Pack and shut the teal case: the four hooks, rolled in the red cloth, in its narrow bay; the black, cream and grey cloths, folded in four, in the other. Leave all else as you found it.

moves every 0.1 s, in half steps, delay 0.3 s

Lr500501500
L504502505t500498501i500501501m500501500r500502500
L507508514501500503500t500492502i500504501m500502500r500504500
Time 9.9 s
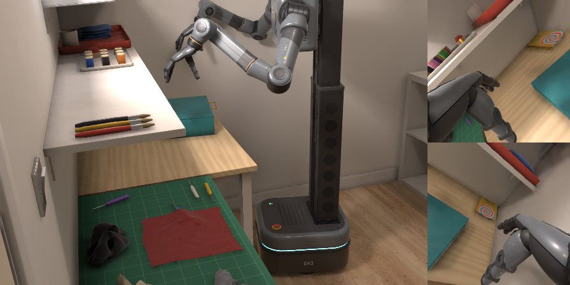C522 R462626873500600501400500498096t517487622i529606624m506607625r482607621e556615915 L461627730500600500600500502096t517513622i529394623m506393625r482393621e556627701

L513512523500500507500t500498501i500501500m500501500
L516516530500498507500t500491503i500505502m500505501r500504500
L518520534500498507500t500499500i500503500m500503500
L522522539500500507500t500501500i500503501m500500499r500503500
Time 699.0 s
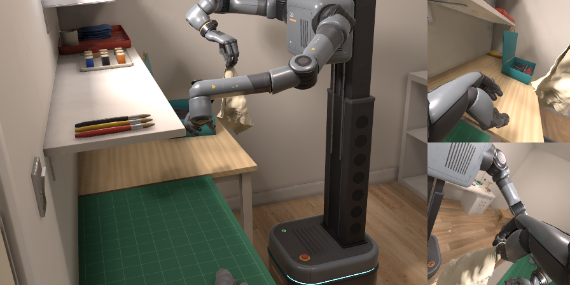C522 R512607699516598486575479438000t513546620i524552623m506558625r487551621e504564804 L484656660542571557581500441041t517482624i526425625m506425625r485425621e567603632

hold
hold
hold
hold
hold
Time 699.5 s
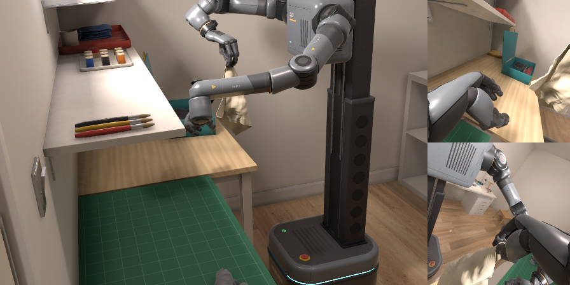C522 R512607699516598487576479438000t513546620i524552623m506558625r487551621e504564803 L484656660542571557581500441041t517482624i526425625m506425625r485425621e567603632

hold
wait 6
L507506504504500498500
L513514509509498494500
L517520514514498490500
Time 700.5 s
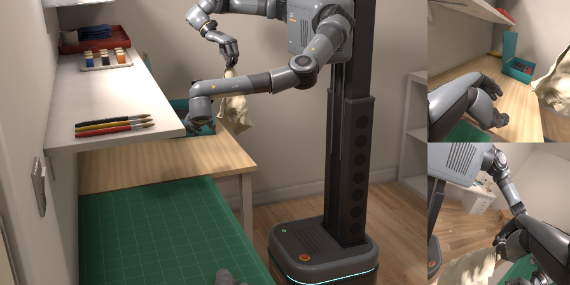C522 R512607699516598487576479438000t513546620i524552623m506558625r487551621e504564803 L484656660542571557581500441041t517482624i526425625m506425625r485425621e567603632

L520522516518498488500
L523524520518498488500
L526526522518498488500
R502500501 L524522521518496488500
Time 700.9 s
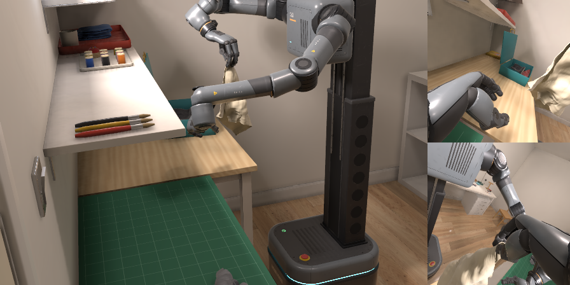C522 R512607699516598487576479438000t513546620i524552623m506558625r487551621e504564803 L487659662545564563581500442041t517482624i526425625m506425625r485425621e567605632

L523518523516498487500
L522514524515502488500
L521514526514504490500
L520512528511504491500e499510509
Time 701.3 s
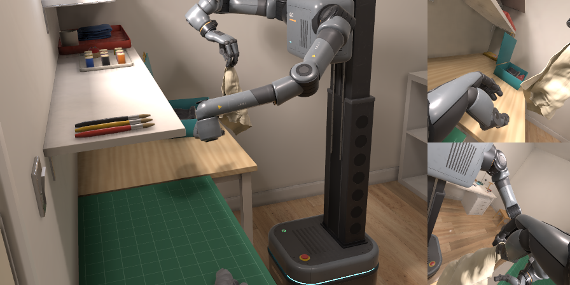C522 R512607699516598487576479438000t513546620i524552623m506558625r487551621e504564803 L492664667549550572583500444041t517482624i526425625m506425625r485425621e569610635

L519510529511504491500e500508507
L520510531513504492500
L520510531513504492500
L519508529511504491500
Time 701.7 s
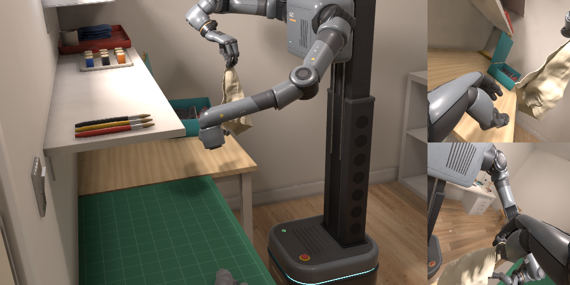C522 R512607699516598487576479438000t513546620i524552623m506558625r487551621e504564804 L497667673554539575581500441041t517482624i526425625m506425625r485425621e569614637

L517506526507504493500
L513504521506502494500
L509502516505502496500
L505502511
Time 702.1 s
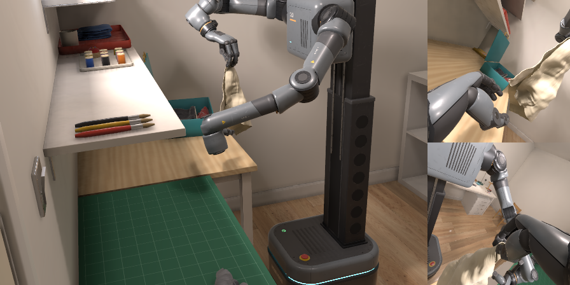C522 R512607699516598487576479438000t513546620i524552623m506558625r487551621e504564804 L502668680559528576579500439041t517482624i526425625m506425625r485425621e569617639

L502500504
hold
hold
hold
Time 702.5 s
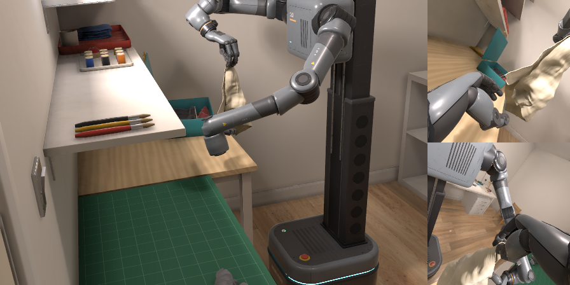C522 R512607699516598487576479438000t513546620i524552623m506558625r487551621e504564804 L503669683560525576578500438041t517482624i526425625m506425625r485425621e570619640

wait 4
L499498502497496493500t500499500
L499496502494492487500
L502496501492490480500
L502494501488490478500
L502494501488488475500
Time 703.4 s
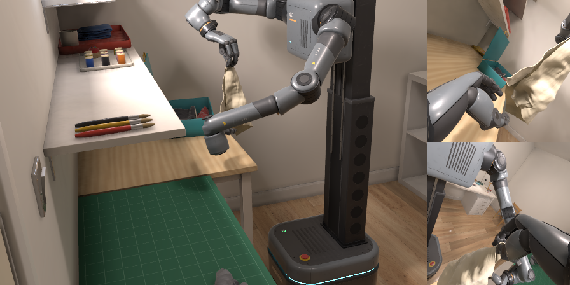C522 R512607699516598487576479438000t513546620i524552623m506558625r487551621e504564804 L503668683560524577580496440041t517482624i526425625m506425625r485425621e571618640

L501494503487488472500
L501494503486488471500
L501492503484486470500e513472473
L501492503484484470500
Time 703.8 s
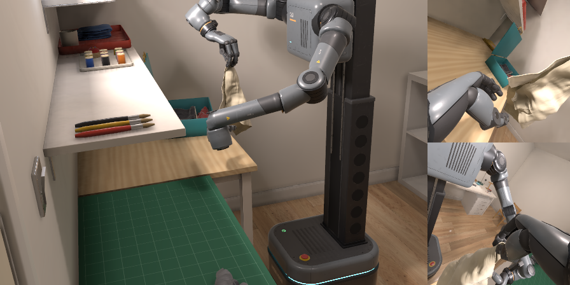C522 R512607699516598487576479438000t513546620i524552623m506558625r487551621e504564804 L503667683557519580582477447040t517481624i526425625m506425625r485425621e575617635

L499492504484486470500
L501494506486486471500
L501494506487486472500i500501500m500501500
L501494506486488474500
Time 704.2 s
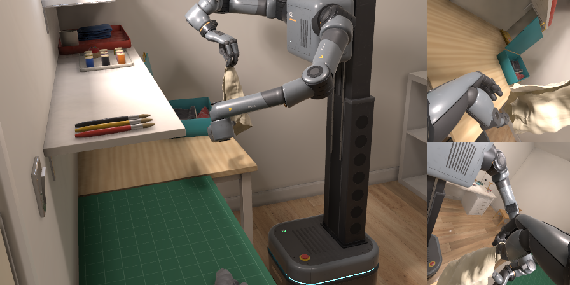C522 R512607699516598487576479438000t513546620i524552623m506558625r487551621e504564804 L503665684552516584579453460040t517481624i526425625m506425625r485425621e579611629

L501494506487490477500
L501494506490492479500
L501496506492494483500r500501500
L500498507495494489500
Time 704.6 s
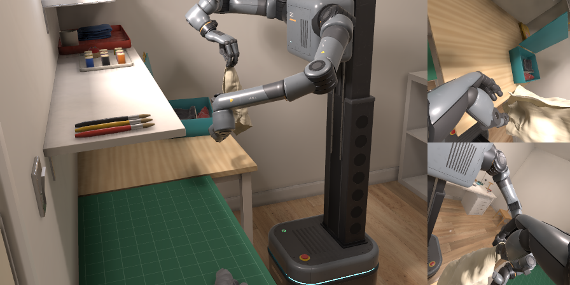C522 R512607699516598487576479438000t513546620i524552623m506558625r487551621e504564803 L503664685547515587570433474039t517481624i526426625m506426625r485425621e580606626

L499498509497496493500i500501500
L501498510t500499500
L504500512t500499500r500501500
L508502517m500501500
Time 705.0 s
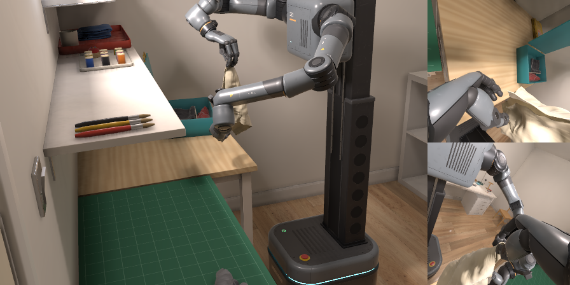C522 R512607699516598487576479438000t513546620i524552623m506558625r487551621e504564803 L503663687544514589563425481039t517481624i526426625m506426625r485426621e580603624

L511502519
L512502522t500499500m500501500
L513504523t500499500i500501500r500501500
L513504521m500501500
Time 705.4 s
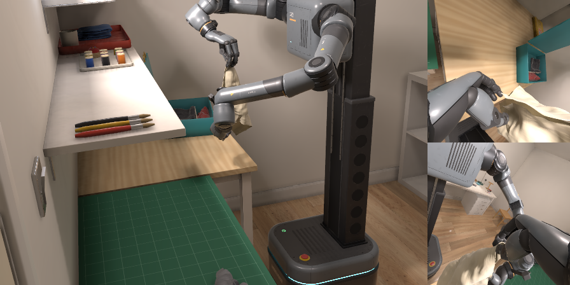C522 R512607699516598487576479438000t513546620i524552623m506558625r487551621e504564803 L504663690544514589562424481038t517480624i526427625m506426625r485426621e580603624

L511504519r500502500e501492496
L511502517t500499500r500501500e499494497
L508502513
hold
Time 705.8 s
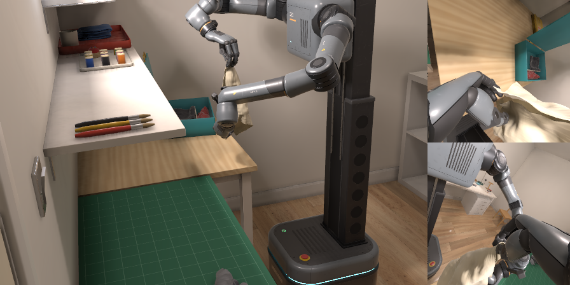C522 R512607699516598487576479438000t513546620i524552623m506558625r487551621e504564803 L506664695544514589562424481036t517480624i526428625m506427625r485427621e581604624

L502500504
hold
L500500500
hold
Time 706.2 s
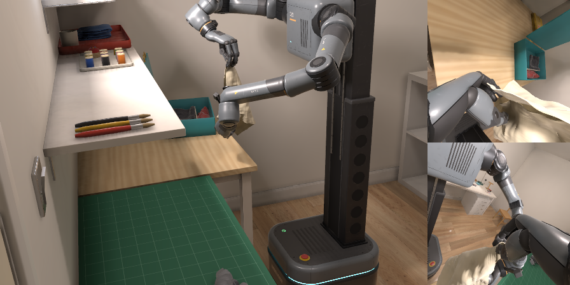C522 R512607699516598487576479438000t513546620i524552623m506558625r487551621e504564804 L508665697544514589562424481035t517479624i526428625m506428625r485428621e581603624

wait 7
Lt500498500i500502500m500501500r500504500
Lt500493499i500504499m500502499r501506500
L499502502t500499500i500501500m500501500r500502500
Lt500493499i500504499m500503500r500503500
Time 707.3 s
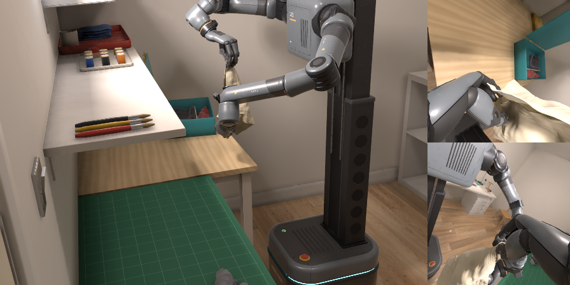C522 R512607699516598487576479438000t513546620i524552623m506558625r487551621e504564804 L508665697544514589562424481035t517479624i526428625m506428625r485428621e581603624

L499502502t500500501i500501500m500501500r500499500
Lt500497500i500502500r500503500
L499502502t501492498i500505499m500503499r500503500
L499502502t500498500i500503500m500504500r500501500
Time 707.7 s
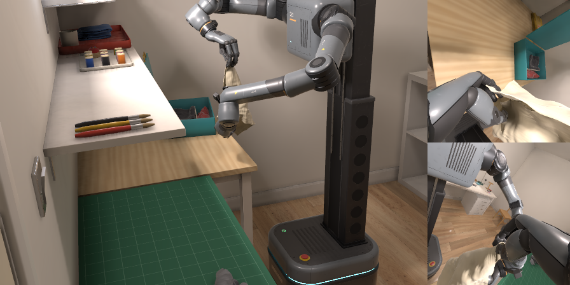C522 R512607699516598487576479438000t513546620i524552623m506558625r487551621e504564804 L507665697544514589562424481029t517475623i526431624m506429624r486432621e581603624

L499502502t500496499m500501500r500502500
Lt499503501i500499501m500500501r500501500
Lt500501500r500502500
Lt501492498i500505499m500503499r500503500
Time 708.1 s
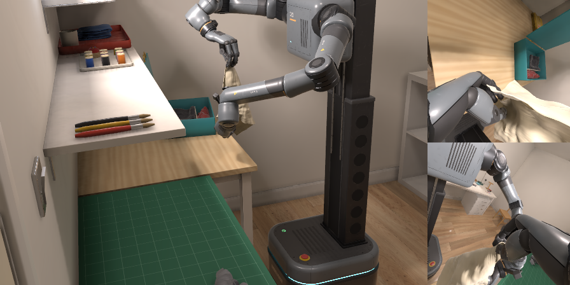C522 R512607699516598487576479438000t513546620i524552623m506558625r487551621e504564804 L507665698544514589562424481019t517469622i525435624m506433624r486435621e581604624

Lt500500501i500502500m500502500r500499500
Lt500498500i500502500r500502500
Lt500493498i500505498m500503499r500503500
Lt500501500i500499500m500501500r500501500
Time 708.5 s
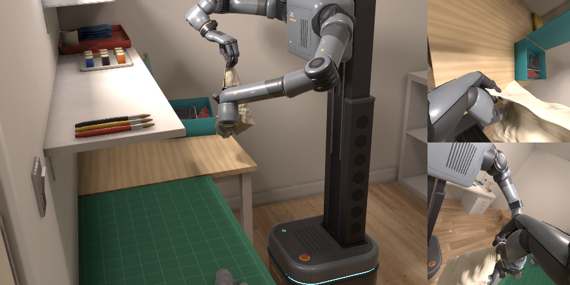C522 R512607699516598487576479438000t513546620i524552623m506558625r487551621e504564804 L507666698544514589562424481019t517469623i525435624m506433624r486437621e580604624

Lt500504501m500501500r500497500
Lm500500501
hold
hold
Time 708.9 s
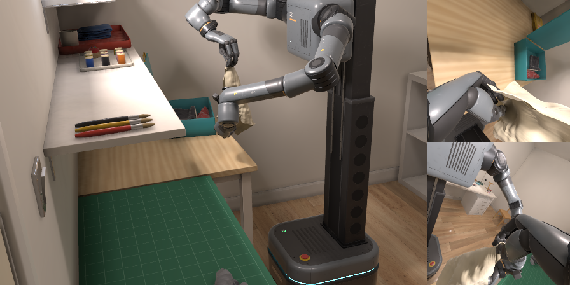C522 R512607699516598487576479438000t513546620i524552623m506558625r487551621e504564804 L507666698544514589562424481010t517464622i525440623m506436624r486439621e580604624

hold
Lt500501500
hold
hold
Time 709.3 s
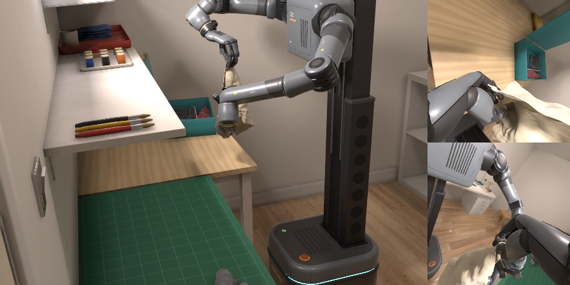C522 R512607699516598487576479438000t513546620i524552623m506558625r487551621e504564804 L507666698544514589562424481018t517470623i525436624m506436625r486436621e580604624

hold
hold
hold
hold
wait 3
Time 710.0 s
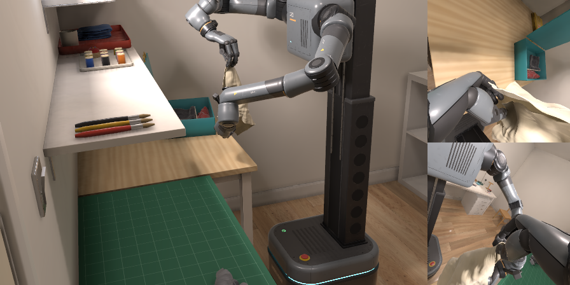C522 R512607699516598487576479438000t513546620i524552623m506558625r487551621e504564804 L507666698544514589562424481018t517470623i525436624m506436625r486436621e580604624

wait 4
L501500503
L502500508
L502500511
L502500511
L503498514
L503498514
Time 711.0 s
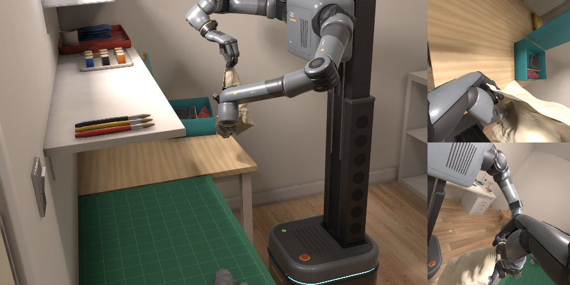C522 R512607699516598487576479438000t513546620i524552623m506558625r487551621e504564804 L507666698544514589562424481018t517470623i525436624m506436625r486436621e580604624

L502500511
L502500508
hold
hold
